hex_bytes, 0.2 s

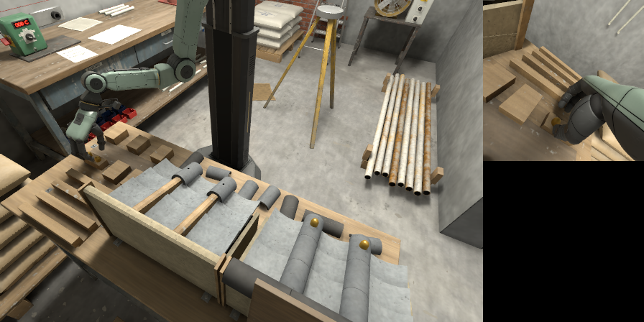R -547 706 711, 1 100 0, -45 1 -89, 39, tips 19 27 148, 31 85 150, 8 85 150, -13 48 80. Base. Camera 788, 2 72 69, 100 -3 0

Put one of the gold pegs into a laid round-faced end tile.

7D380C81080180A818A81800800800800800800800800800800800800800800800
